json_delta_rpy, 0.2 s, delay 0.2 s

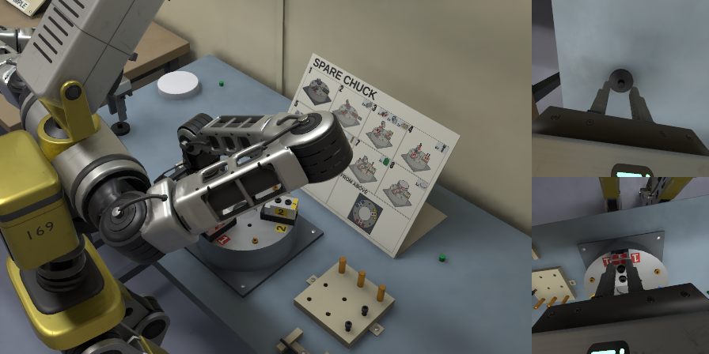R 239 -79 141, 0 0 -100, -25 97 0, 19. L 272 455 57, 0 0 -100, 16 -99 0, 34. Base. Camera -145 -853 1032, 41 61 -68, 82 -57 -1

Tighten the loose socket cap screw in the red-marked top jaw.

{"right": {"position": {"x": 1.5, "y": -1.2, "z": 0.1}, "rotation": {"roll": 0.1, "pitch": -0.2, "yaw": 23.1}}}
